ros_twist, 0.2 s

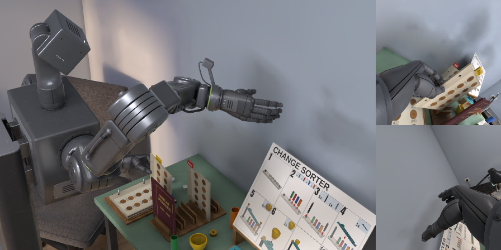R 508 -284 1395, 96 9 -27, 11 -99 5, 81, tips 13 -10 103, 18 89 104, 3 90 105, -11 90 102, -24 88 86. L 397 205 876, 12 -99 -7, -99 -12 1, 0, tips 12 -33 104, 20 -44 105, 5 -44 105, -8 -33 49, -18 -33 44. Base. Camera -261 -1368 2208, 38 74 -56, 89 -46 -2

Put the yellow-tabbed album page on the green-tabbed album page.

right_twist: {linear: {x: 0.000, y: 0.002, z: 0.000}, angular: {x: 0.00, y: 0.00, z: 0.00}}
right_gripper: {position: 0.081}
right_thumb: {thumb_x: 0.000, thumb_y: 0.000, thumb_z: 0.000}
right_index: {index_x: 0.000, index_y: 0.000, index_z: 0.000}
right_middle: {middle_x: 0.000, middle_y: 0.000, middle_z: 0.000}
right_ring: {ring_x: 0.000, ring_y: 0.000, ring_z: 0.000}
right_little: {little_x: 0.000, little_y: 0.000, little_z: 0.000}
left_twist: {linear: {x: -0.026, y: 0.159, z: 0.030}, angular: {x: -0.05, y: 0.22, z: 0.00}}
left_gripper: {position: 0.000}
left_thumb: {thumb_x: 0.000, thumb_y: 0.000, thumb_z: 0.000}
left_index: {index_x: 0.000, index_y: 0.000, index_z: 0.000}
left_middle: {middle_x: 0.000, middle_y: 0.000, middle_z: 0.000}
left_ring: {ring_x: 0.000, ring_y: -0.004, ring_z: -0.008}
left_little: {little_x: -0.002, little_y: -0.005, little_z: -0.003}
cmd_vel: {linear: {x: 0.000, y: 0.000}, angular: {z: 0.00}}
